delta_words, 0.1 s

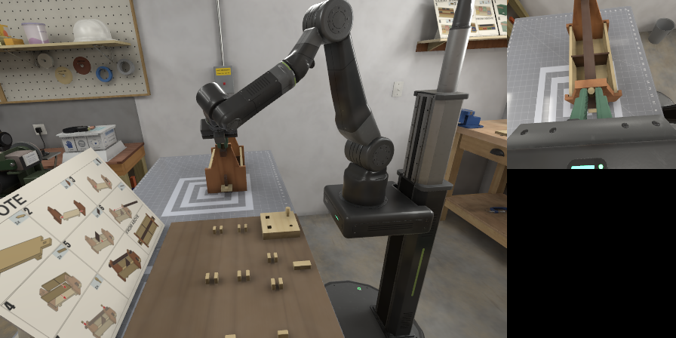R -120 257 868, -4 74 67, 100 0 6, 13. Base. Camera 453, -2 38 93, 100 5 0

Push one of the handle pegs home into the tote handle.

R down 6 close 12 B500500500
